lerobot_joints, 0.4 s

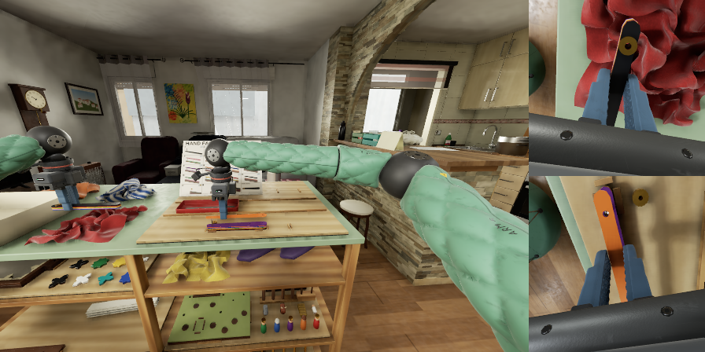R joints 105 7 -88 93 104 -93 -16, 668 227 74, 0 0 -100, 98 22 0, 16. L joints 135 88 -114 100 95 -111 -65, 592 719 109, 0 0 -100, 98 21 0, 16. Torso joints 466. Camera 153 20 371, 95 13 -29, 13 -99 0
{"right_j1.pos": 104.9, "right_j2.pos": 7.3, "right_j3.pos": -88.3, "right_j4.pos": 93.2, "right_j5.pos": 104.4, "right_j6.pos": -92.6, "right_j7.pos": -16.2, "right_grip.pos": 14, "left_j1.pos": 135.4, "left_j2.pos": 87.6, "left_j3.pos": -113.9, "left_j4.pos": 100.0, "left_j5.pos": 95.3, "left_j6.pos": -110.6, "left_j7.pos": -64.8, "left_grip.pos": 14, "t1.pos": 465.8}

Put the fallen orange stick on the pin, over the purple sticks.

{"right_j1.pos": 104.5, "right_j2.pos": 7.3, "right_j3.pos": -88.4, "right_j4.pos": 93.5, "right_j5.pos": 104.1, "right_j6.pos": -92.3, "right_j7.pos": -16.0, "right_grip.pos": 11, "left_j1.pos": 135.4, "left_j2.pos": 87.6, "left_j3.pos": -113.9, "left_j4.pos": 100.0, "left_j5.pos": 95.3, "left_j6.pos": -110.6, "left_j7.pos": -64.8, "left_grip.pos": 10, "t1.pos": 465.8}
